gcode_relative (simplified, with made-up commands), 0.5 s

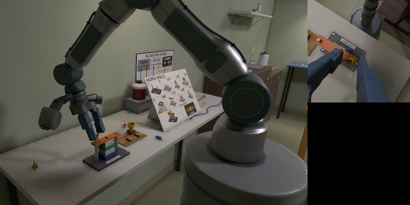R 449 273 129, -24 -22 -95, -50 87 -8, 38. Base. Camera -284 595 542, 73 -60 -33, -62 -78 5

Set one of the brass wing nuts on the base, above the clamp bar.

G91 G1 X1.7 Y-0.4 Z-4.4 A0.0 B0.0 C0.0 S28.0
